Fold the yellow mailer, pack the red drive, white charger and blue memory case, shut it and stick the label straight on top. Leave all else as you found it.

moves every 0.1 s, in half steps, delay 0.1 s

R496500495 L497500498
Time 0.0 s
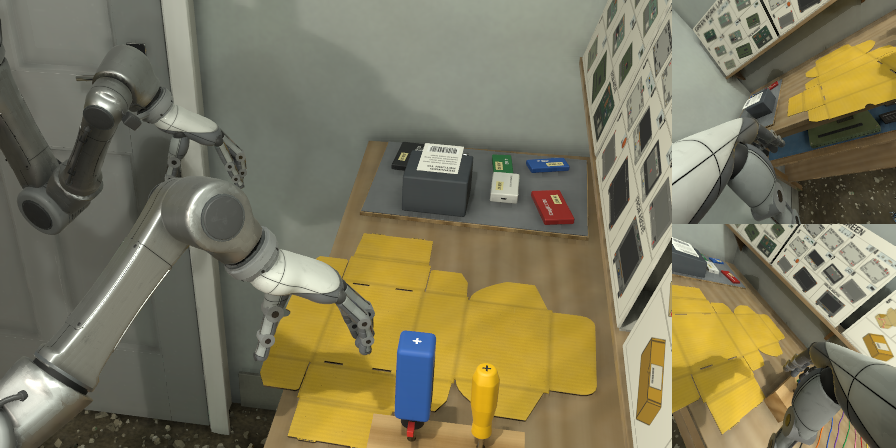C532 R493677461501600498598500521104t509490633i525612635m507613635r489613631e403677408 L442692585501600498402500478104t509510633i525388635m506387635r489387631e366709597

hold
L499502494r499511501
Lr499545493
Li501500500r500564468
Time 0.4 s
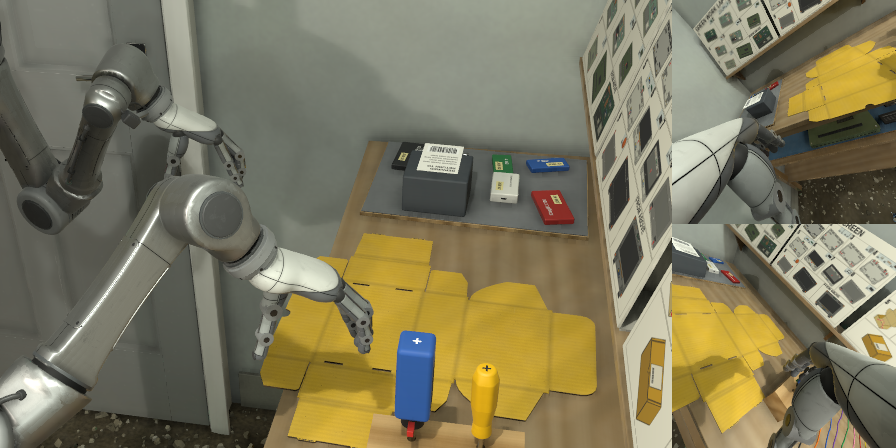C532 R493677461501600498598500522104t509490633i525612635m507613635r489613631e403677408 L442692585500600498402500478104t509510633i525388635m506387635r488393632e366709597

Lr501555443
Lr502526449
hold
R498504496 Lr500500492
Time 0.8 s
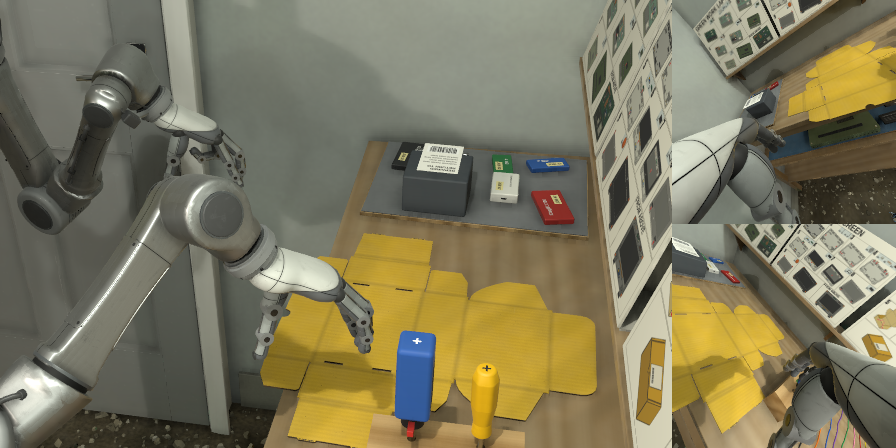C532 R493677461501600498598500522104t509490633i525612635m507613635r489613631e403677408 L442692585500600498402500478104t509510633i526388635m506387635r489457576e366709597

Lr500500497
hold
Rr500489501
Rr499455493
Ri501500500r499436468
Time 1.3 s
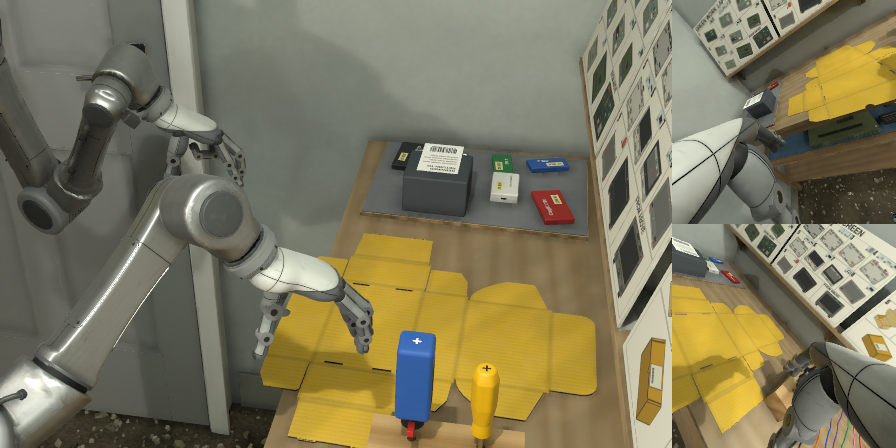C532 R493676461501600498598500522104t509490633i525612635m507613635r489607632e403677408 L442692585500600498402500478104t509510633i526388635m506387635r489457571e366709597

Rr500445443
Rr501474448
Rr501495471
hold
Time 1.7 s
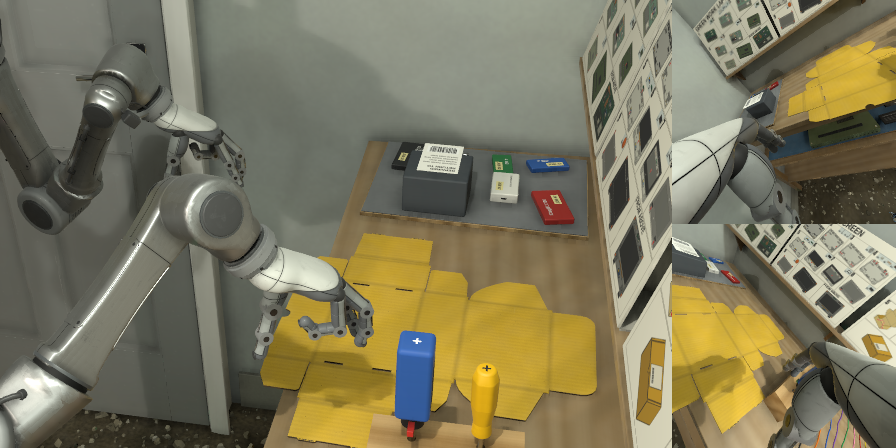C532 R493676461501600498598500522104t509490633i526612635m507613635r488543576e404677408 L442692585500600498402500478104t509510633i526388635m506387635r489457571e366709597

hold
R498500496 L499496494
R498486496e553474526 L499482494e509478518
R499468494e551458528 L499468494e505460518
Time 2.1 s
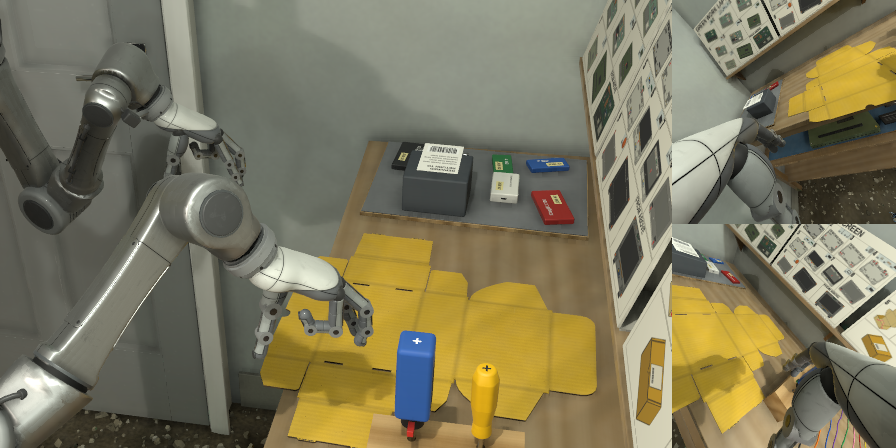C532 R493676461501600498598500522104t509490633i526612635m507613635r489543572e404677408 L442691585501600498402500478104t509510633i526388635m506387635r489457571e367709597

R499460494e551448528 L496460495e502450518
R498466496e550452526 L496464495e504456519
R498480496e551466528 L497476493e505468521
Le507484519
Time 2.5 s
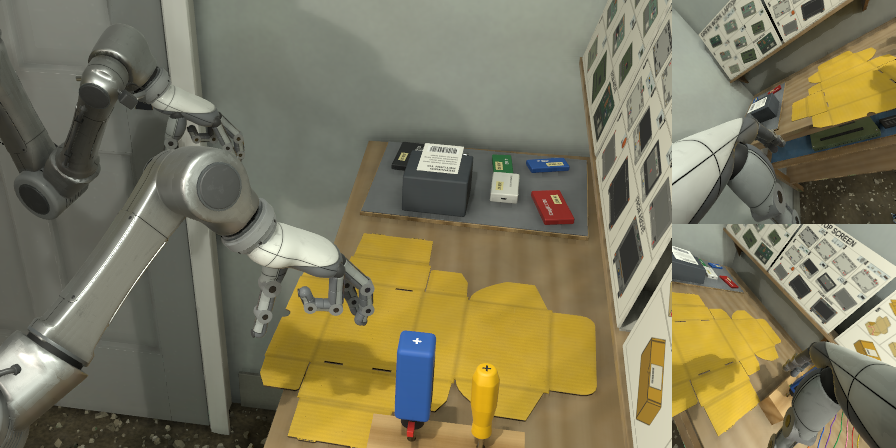C532 R493667461501600498598500522104t509490633i526612635m507613635r489543572e403669408 L442683585501600498402500478104t509510633i526388635m506387635r489457571e366701597

hold
hold
hold
hold
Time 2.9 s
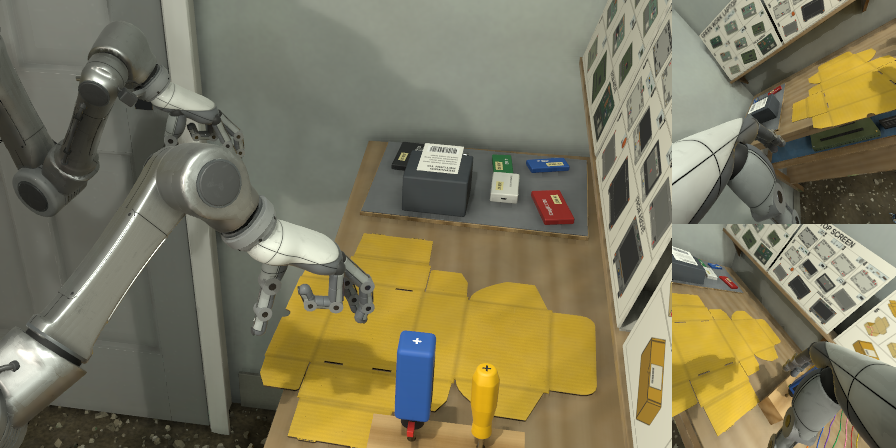C532 R493667461501600498598500522104t509490633i526612635m507613635r489543572e403667408 L442682585500600498402500478104t509510633i526388635m506387635r489457571e366700597

R498502499
R505500511501500498500
R518496534504500498500e582484539
R531488565507500497500e604474549
R541476593507500493500e624464560
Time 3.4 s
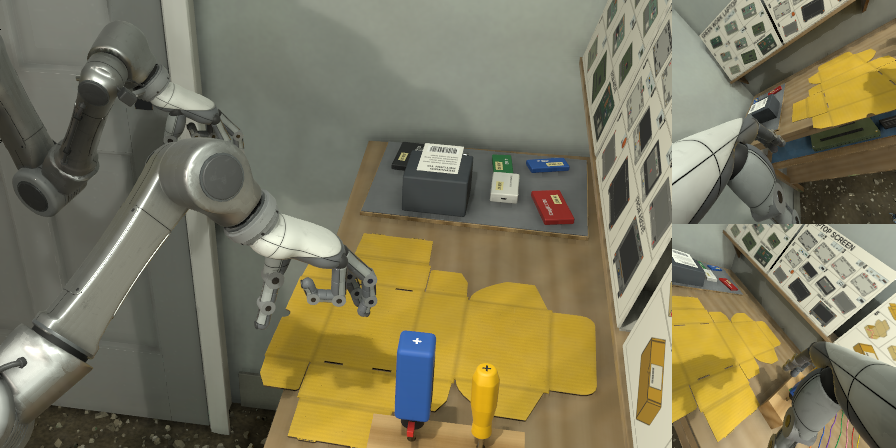C532 R495666464501600499598499522104t509490633i526612635m507613635r489543572e406667409 L442682585501600498402500478104t509510633i526388635m506387635r489457571e366700597

R546466613508500491500e635454572
R546460628508500488500e641442581
R543454633506502487500e640432590
R537450631507502486500e634424595
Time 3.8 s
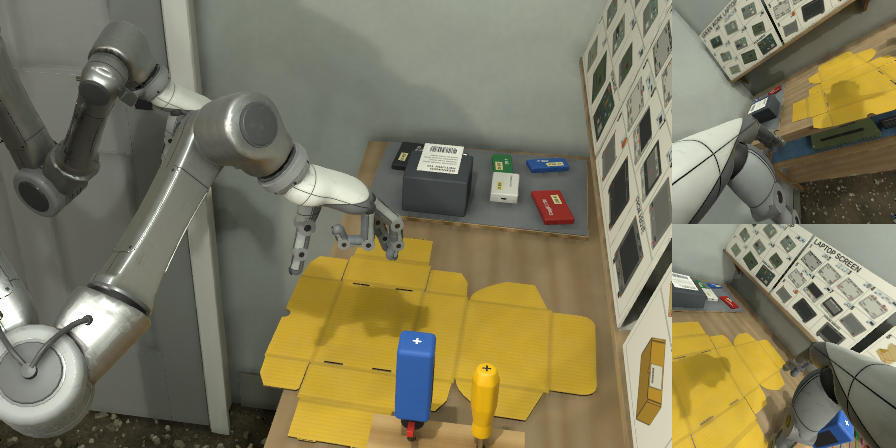C532 R504660487506600503598493521104t509490633i526612635m507613635r489543572e424659416 L442682585500600498402500478104t509510633i526388635m506387635r489457571e366700597

R530448619506502485500e622420597
R523450602504502483500e608424597
R517456582504502483500e593428592
R512466561505502486500e575438585
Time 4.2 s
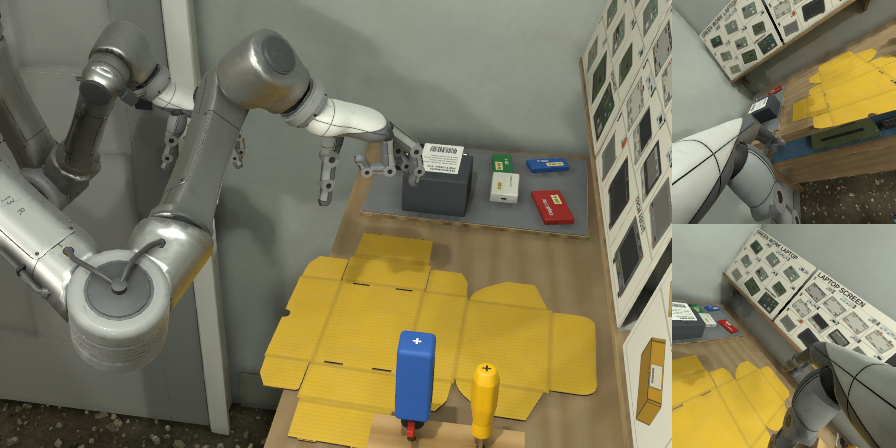C532 R512649514516599504597483519104t509490633i526612635m507613635r489543572e442644425 L442682586500600498402500478104t509510633i526388635m506387635r489457571e366700597

R509476537504502491500e559454576
R503488517503500495500e545474569
hold
hold
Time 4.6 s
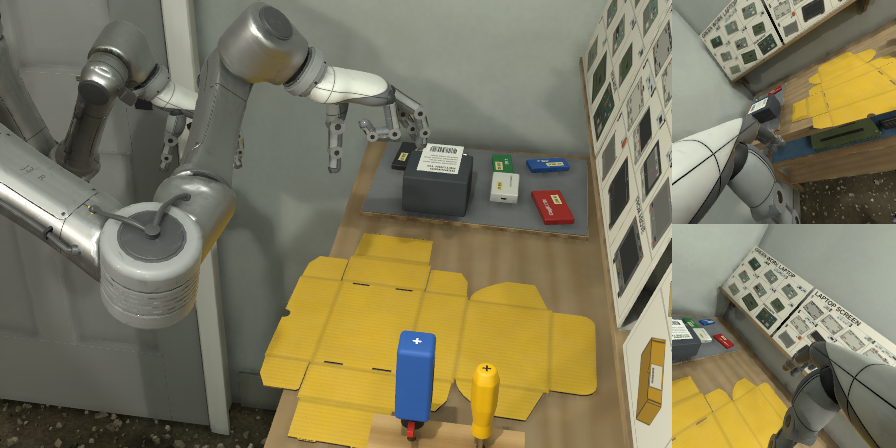C532 R514644524523597505595476518104t509490633i526612635m507613635r489543572e449635430 L442682585501600498402500478104t509510633i526388635m506387635r489457571e366700596

hold
hold
B500501498
B502505487
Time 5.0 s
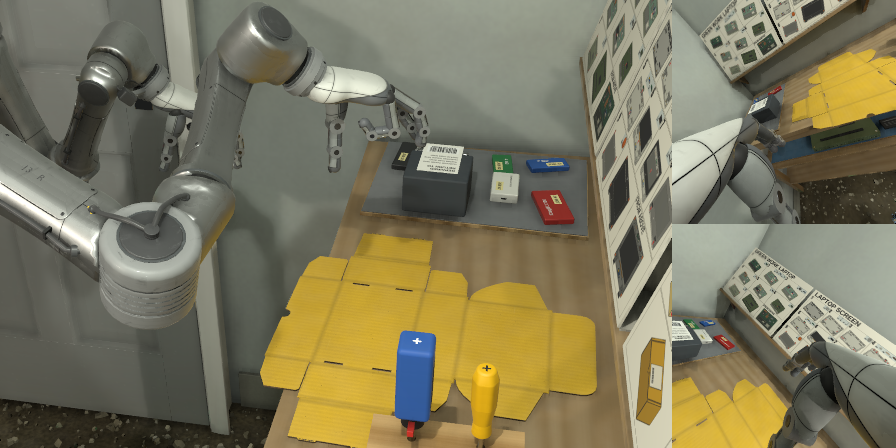C532 R514644524523597505595476518104t509490633i526612635m507613635r489543572e449635430 L442682585501600498402500478104t509510633i526388635m506387635r489457571e366700597

B504511471
B507517454
B509523440
B509529428
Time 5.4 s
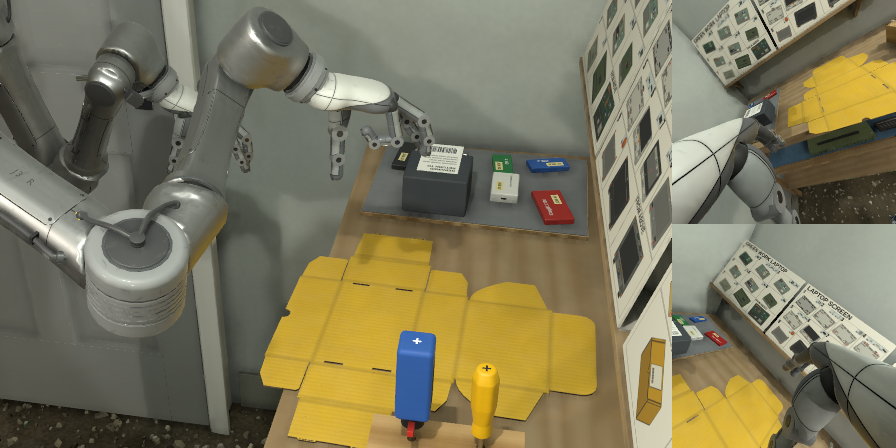C532 R516644515523597504596476512104t509490633i526612635m507613635r489543572e444635426 L448682581500600498401500484104t509510633i526388635m506387635r489457571e371700598

B509530425
B509528429
B510524436
B511517446
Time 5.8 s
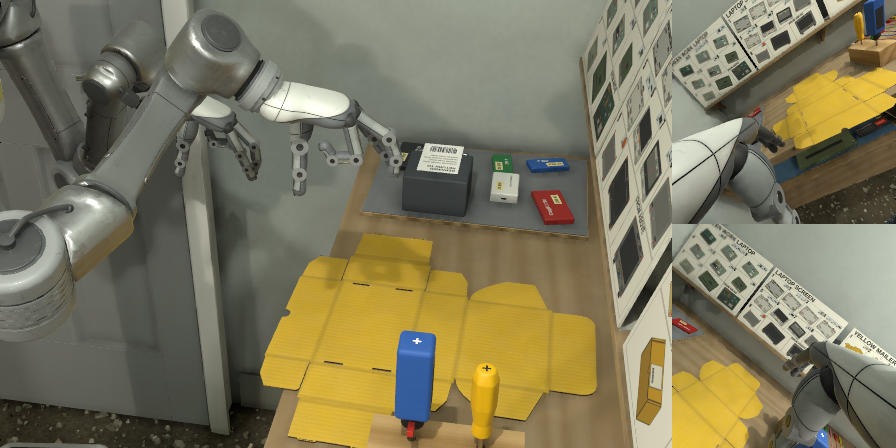C532 R502638495527596498596473492104t509490633i526612635m507613635r489543572e422635418 L450679573503600498400503505104t509510633i526388635m506387635r489457571e389699601

B511511460
B508506478
L488496518
hold
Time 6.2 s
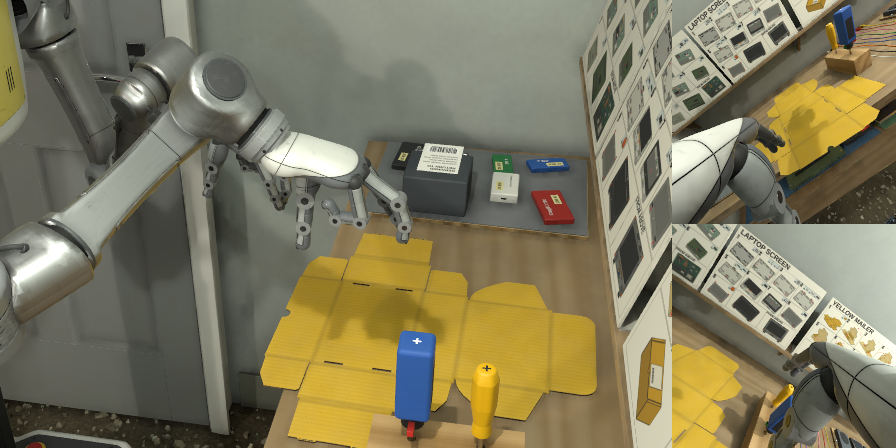C532 R505645472524597497595476479104t509490633i526612635m506613635r489543572e410635416 L462682557500600500402500518104t509510633i526388635m507387635r489457571e401699599

R516508508
hold
hold
hold
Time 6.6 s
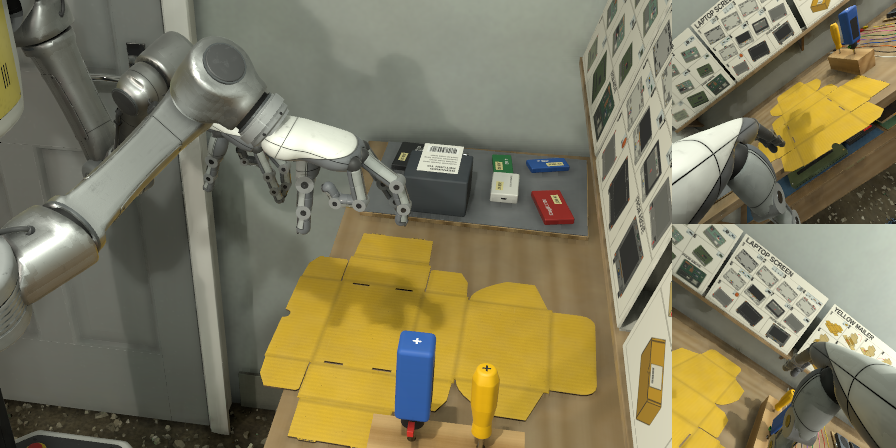C532 R506643477524597496595476480104t509490633i526612635m506613635r489543572e414635418 L463682561500600499401500517104t509510633i526388635m506387635r489457571e401699600

hold
hold
hold
hold
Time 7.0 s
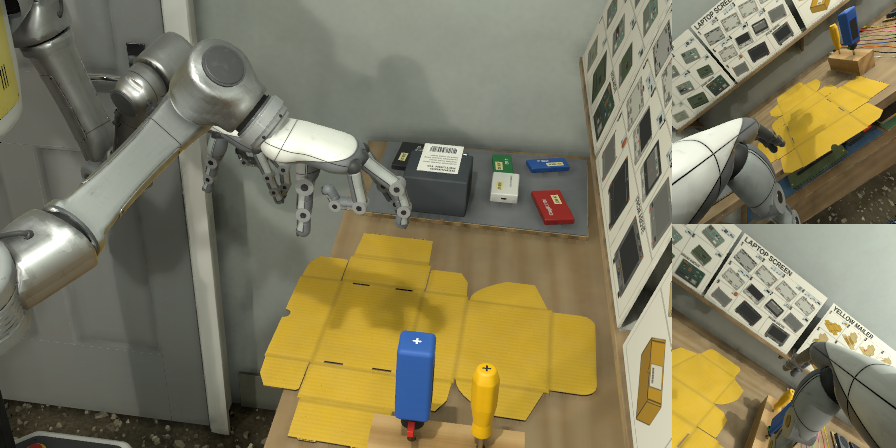C532 R506643477524597496595476480104t509490633i526612635m506613635r489543572e414635418 L463682561500600499401500517104t509510633i526388635m506387635r489457571e401699600

R502504494 L501502496 B500500500
hold
hold
hold
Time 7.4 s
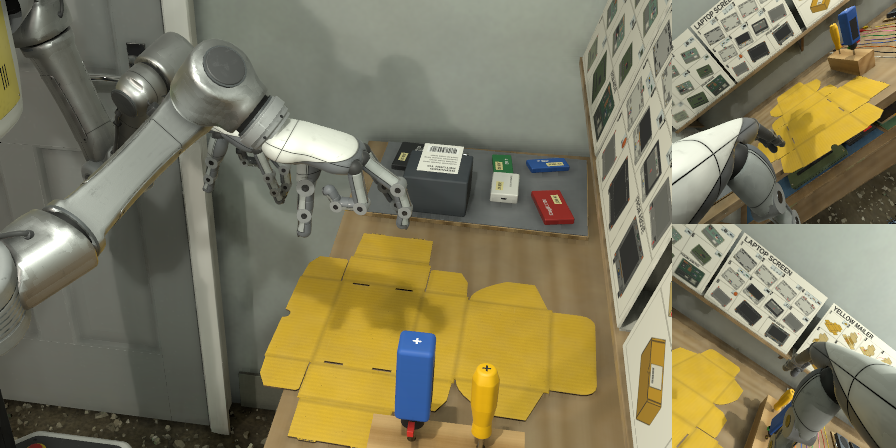C532 R506643476524597496595476480104t509490633i526612635m506613635r489543572e414635418 L463682561500600499401500517104t509510633i526388635m506387635r489457571e401699600

hold
hold
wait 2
R505512496t500503501i500498501m500499500 L516506498t500497501i500502501m500501500
R507520497501500503500t501507501i500495501m500495500 L532508500501500503500t501493501i500506501m500505500
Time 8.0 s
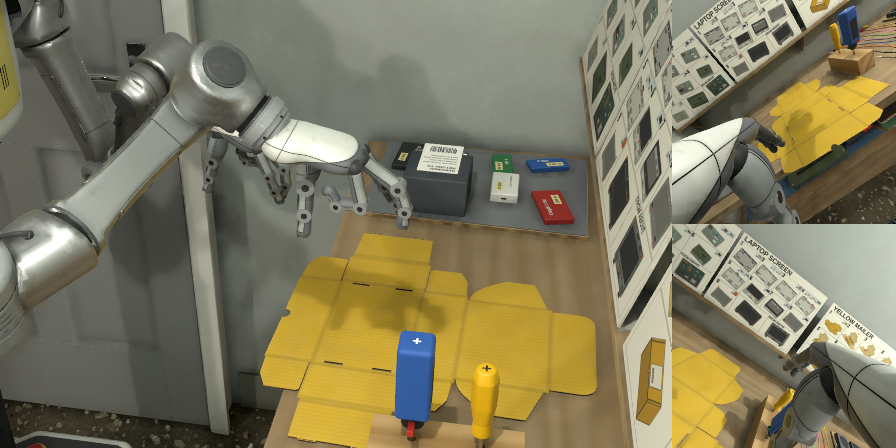C532 R506643476524597496595476480104t509490633i526612635m506613635r489543572e414635418 L463682561500600499401500517104t509510633i526388635m506387635r489457571e401699600

R511536498502500508500t502510501i500491501m500492500 L558514503502502504500t502490501i500509501m500508500e531490547
R515550496502500511500t502511500i500491500m500490500 L579518505502502504500t502489500i500509500m500511500e555478579
R519566496503500514500t502509499m500489500 L595522509501502506500t502491500i500503498m500511500e560472582
R521574495503500517500t501509500m500489500 L600522510500500507500t501491500m500511500e551472556
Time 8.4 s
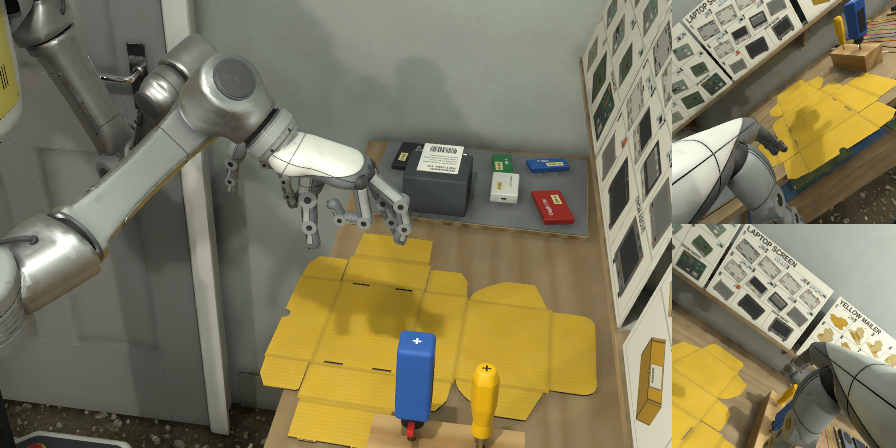C532 R507649476520598497596480480087t510500634i526601638m506605635r489543572e414637419 L473684562498600500402498518087t510500634i526399638m506395635r489457571e410696606

R519578493503500517500t501509500i500498498m500489500 L603522509501500506500t502491500i500502498m500511500
R519580493503500517500t501506500i500494499m500489500 L603522509501502506500t502490500i500506500m500511500
R519580493503502517500i500491500m500495500 L603522509499502504500t500497500i500510500m500505500
R521578495503502517500t501503500i500490500m500495500 L603522509499502504500t500497500i500511500m500505500
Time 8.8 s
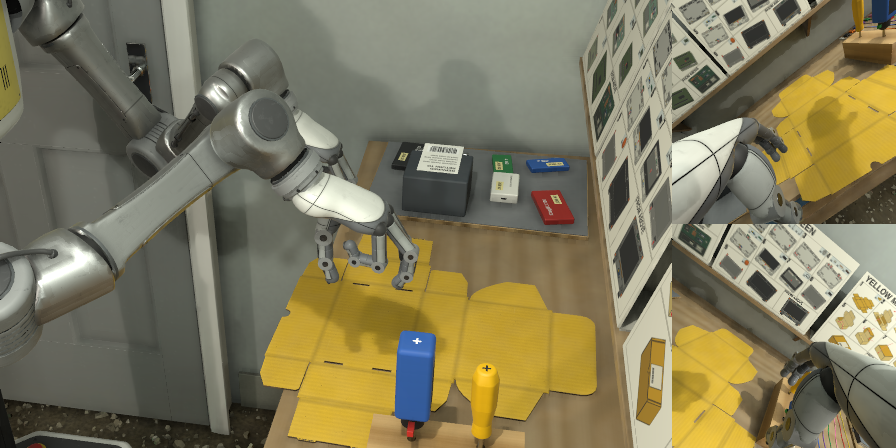C532 R511664476508600499598492479067t512511634i526597635m506591635r489543572e416641422 L493688564492600502402492519066t512489634i525403635m506409635r489457571e422689610

R519578496504500515500t501504500i500495500 L603522509501502503500t500498500i500504500
R521578495504500515500i500495500 L603522509502502504500i500504500
R519580493503500517500t500504500i500498500m500498500r500500499e525510534 L603522509502502504500t500493499i500504500m500504499r500500499
R518576495502500516500t501512499i500494500m500494499r500500497e527506535 L600522510501500503500t500501500i500501500m501500500r501500500
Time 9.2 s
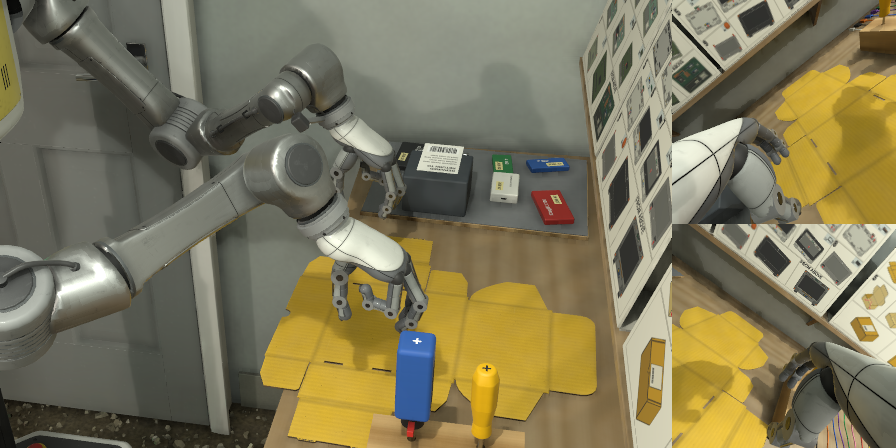C532 R514680475496600502598504479056t513515634i526588635m506587635r489543572e418645427 L513692567487599503403487521057t513486634i526411635m506414635r489457571e434681610

R516568494503500514500t500501500i500499500m500499500r500500499 L595522509501500503500t500496500i500502500m500501500
R513558495502500511500t500498500m500501500 L589518507501502503500t500502500i500499500m500498500r500500501
R511544495502500508500i500502500 L570514504m500499500
R507530497r500500501 L548512501500500500500
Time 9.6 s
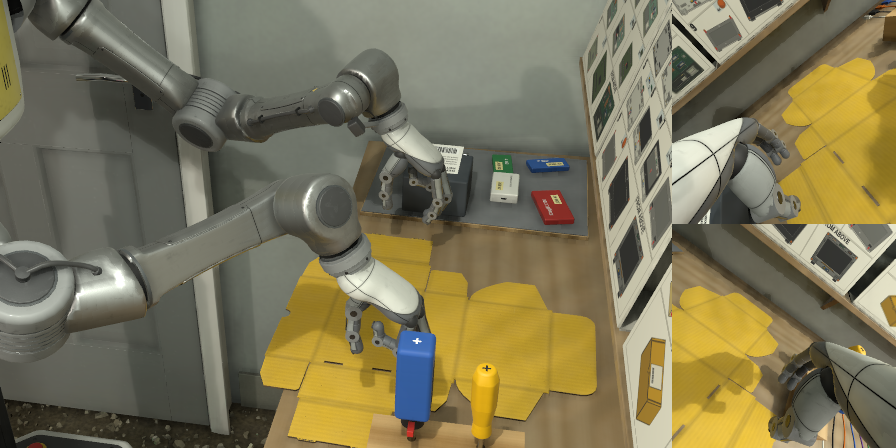C532 R516693474485599503597515479050t513519634i526585635m506584635r489543570e420647432 L532695569483598504404483522052t513483634i525414635m507415635r490457571e445670607

R504514498 L523508498
R502506497500502500500
hold
hold
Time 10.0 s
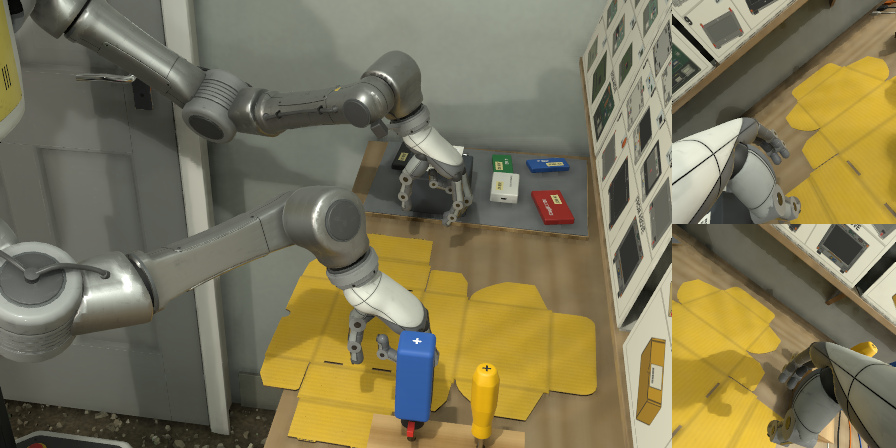C532 R517696474483599504596517478053t513516634i526586635m506586635r489543571e421648434 L538696569483598504404482522054t513484634i525413635m507414635r489457572e448667605

hold
hold
R504506498 L504506498
R506508499 L506508499
